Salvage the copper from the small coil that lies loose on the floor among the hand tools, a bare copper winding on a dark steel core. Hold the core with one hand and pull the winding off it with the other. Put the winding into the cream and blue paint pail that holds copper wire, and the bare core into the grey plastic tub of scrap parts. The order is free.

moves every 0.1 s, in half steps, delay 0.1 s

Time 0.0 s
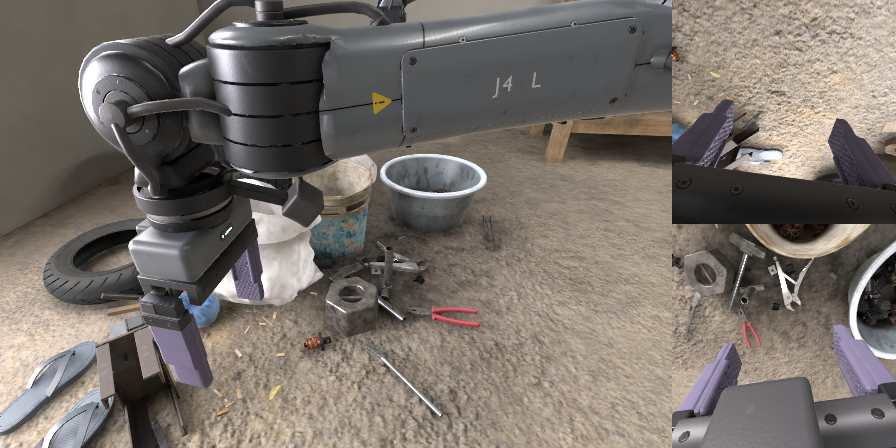C531 R532565500500600500525500597094e602473499 L471567312500600500475500403094e561507311

hold
B502499497
B507497489
B514493478
B522489466
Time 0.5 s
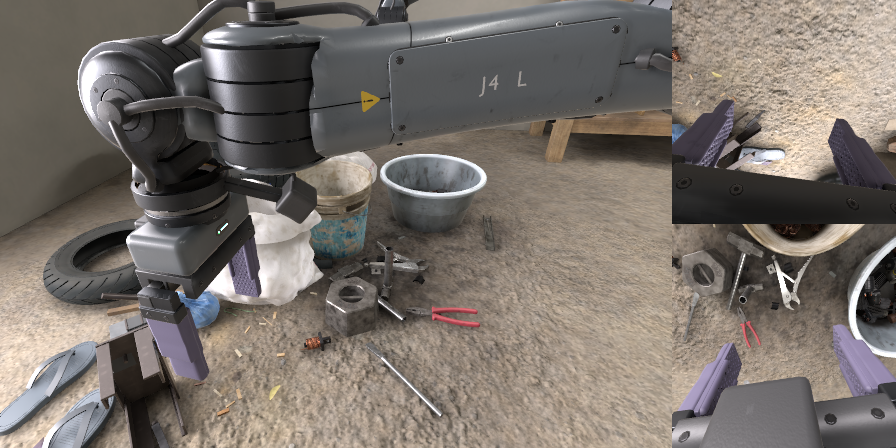C531 R534566501500600500528500596094e603473499 L468567315500600500473500404094e559507313

B528486456
B534483447
B539480440
B542478434
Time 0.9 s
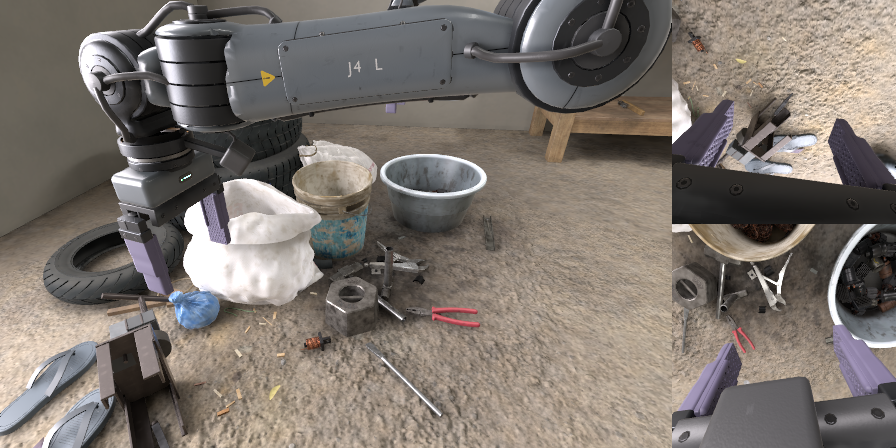C531 R545565523500600500543500590094e613473509 L448567350500600500457500410094e537507333

B544477429
B547475425
B548474423
B548474423
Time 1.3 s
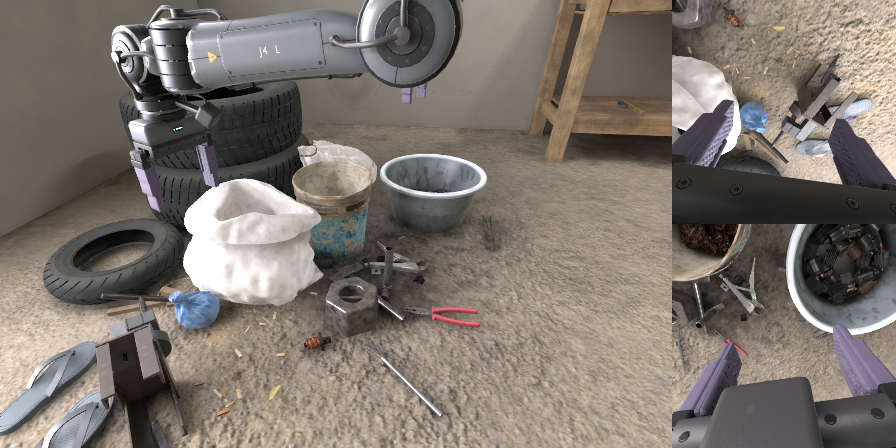C531 R564565547500600500563500578094e628473518 L431567401500600500437500422094e514507364

B547475425
B545476429
B541478434
B537480440
